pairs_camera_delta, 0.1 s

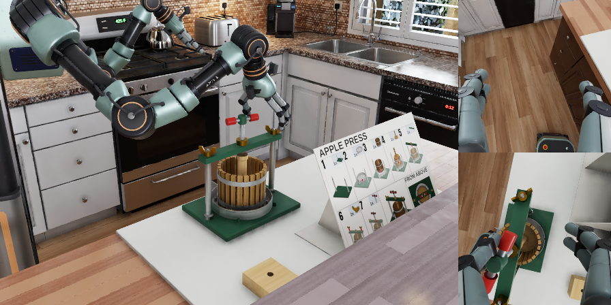R 98 -90 1272, 22 71 67, 81 25 -53, 91, tips 0 -58 145, 12 51 147, -12 50 147. L -126 -396 1782, 62 56 54, 36 41 -84, 126, tips 0 75 145, 12 -74 147, -12 -74 147. Base. Camera 746, 0 -91 -42

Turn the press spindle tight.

R: position x=+10 y=+15 z=-30 rotation rx=-0.1 ry=+0.4 rz=-0.2 grip=-4 thumb thumb_x=+0 thumb_y=+5 thumb_z=+0 index index_x=+0 index_y=+0 index_z=+0 middle middle_x=+0 middle_y=+0 middle_z=+0 | L: position x=+0 y=+0 z=-1 index index_x=+0 index_y=+0 index_z=+0 middle middle_x=+0 middle_y=+0 middle_z=+0 | base forward=+0 left=+0 turn_left=+0.0
